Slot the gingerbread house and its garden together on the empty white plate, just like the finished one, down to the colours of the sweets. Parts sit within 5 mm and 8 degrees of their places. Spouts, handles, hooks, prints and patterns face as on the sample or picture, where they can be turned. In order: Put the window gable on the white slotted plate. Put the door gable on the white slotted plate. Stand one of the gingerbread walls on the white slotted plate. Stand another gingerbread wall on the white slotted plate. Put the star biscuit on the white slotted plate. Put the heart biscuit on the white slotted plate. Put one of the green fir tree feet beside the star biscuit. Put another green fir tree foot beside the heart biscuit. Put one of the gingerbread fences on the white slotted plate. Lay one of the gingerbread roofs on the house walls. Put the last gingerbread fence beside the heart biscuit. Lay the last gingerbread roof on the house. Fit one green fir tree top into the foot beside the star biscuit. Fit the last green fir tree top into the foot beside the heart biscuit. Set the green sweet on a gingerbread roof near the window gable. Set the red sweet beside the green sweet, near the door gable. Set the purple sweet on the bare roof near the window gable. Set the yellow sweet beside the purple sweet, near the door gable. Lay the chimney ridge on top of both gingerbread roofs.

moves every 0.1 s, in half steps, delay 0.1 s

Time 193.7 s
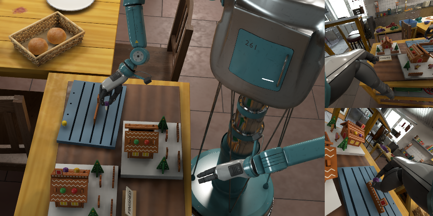C547 R479867597481597483416475451005t516534624i515562625m507545563e500774667 L573841502480587546592500539096t515512623i521394624m504394625e672787511

R593484460468484505500
R587488458476488504500
R573498464486492503500
R550504472
R527506482
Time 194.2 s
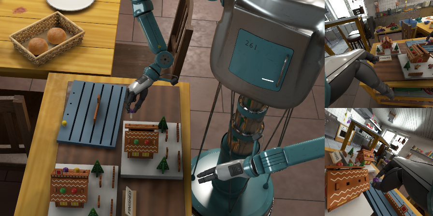C547 R503863585480588458424459450005t516534624i515562625m507545563e503784666 L573841502480587546592500539096t515512623i521394624m504394625e672787511

R509504491
R502502498
hold
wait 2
R501508494498504502500
R503514490497506506500
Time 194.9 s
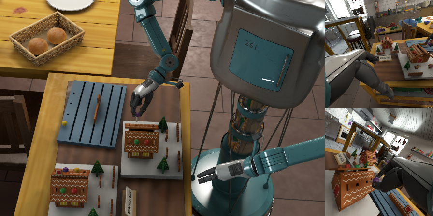C547 R506863582480588457424459450005t516534624i515562625m507545563e504787664 L573841502480587546592500539096t515512623i521394624m504394625e672787511

R501514490
R499510494t500508498i501491497
R499508494
R501508492
hold
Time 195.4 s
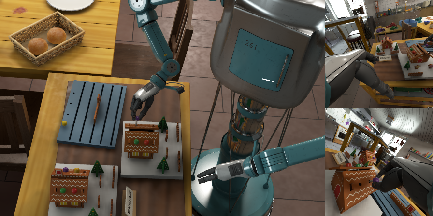C547 R507867580477587456424456452005t515533624i515562625m507545563e506792662 L573841502480587546592500539096t515512623i521394624m504394625e672787511

hold
hold
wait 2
R499506494
R499512490
R499514488
